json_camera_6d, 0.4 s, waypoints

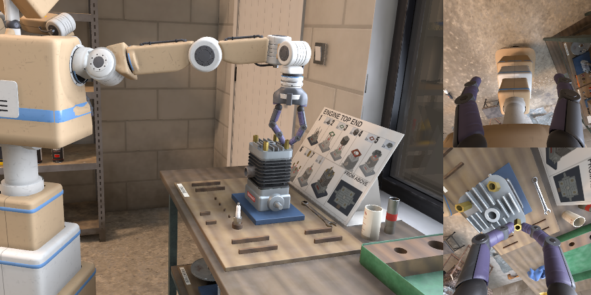R 182 -22 1207, -4 96 26, 97 10 -22, 8, tips 0 -11 145, 0 13 146. L -546 -133 1584, -4 96 26, 98 9 -16, 126, tips 0 75 146, 0 -74 147. Base. Camera 529, 4 -96 -27
{"right": {"position": [0.182, -0.022, 1.207], "rotation": [0.234, -0.245, 0.941, 0.971, 0.099, -0.216], "gripper": 0.008, "thumb": [0.000, -0.011, 0.145], "index": [0.000, 0.013, 0.146]}, "left": {"position": [-0.546, -0.133, 1.584], "rotation": [0.177, -0.253, 0.951, 0.983, 0.087, -0.160], "gripper": 0.126, "thumb": [0.000, 0.075, 0.146], "index": [0.000, -0.074, 0.147]}, "base": [0.000, 0.000, 0.000]}

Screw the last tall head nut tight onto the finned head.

{"right": {"position": [0.182, -0.023, 1.208], "rotation": [0.621, -0.184, 0.762, 0.783, 0.196, -0.590], "gripper": 0.000, "thumb": [0.000, 0.000, 0.140], "index": [0.000, -0.005, 0.139]}, "left": {"position": [-0.546, -0.133, 1.584], "rotation": [0.177, -0.253, 0.951, 0.983, 0.088, -0.160], "gripper": 0.126, "thumb": [0.000, 0.075, 0.146], "index": [0.000, -0.074, 0.147]}, "base": [0.000, 0.000, 0.000]}
